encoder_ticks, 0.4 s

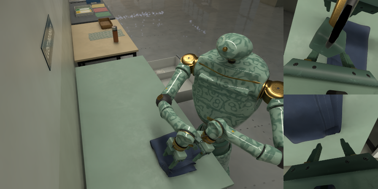R joints 75 2 -67 71 90 -136 -43, 575 -36 914, 25 -25 -94, 51 86 -9, 61. L joints 70 32 -76 120 76 -94 83, 463 34 913, 39 -32 -87, -51 -86 9, 61. Torso joints 300. Base. Camera 1058 247 1791, -57 -53 -63, -66 75 -3
2904,2067,1286,2861,3074,505,1563,61,2848,2408,1184,3418,2909,976,2991,61,300,0,0,2048

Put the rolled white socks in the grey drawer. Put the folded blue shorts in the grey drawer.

2899,2014,1279,2773,2997,583,1504,58,2819,2445,1190,3400,2877,1028,2918,64,300,0,0,2048
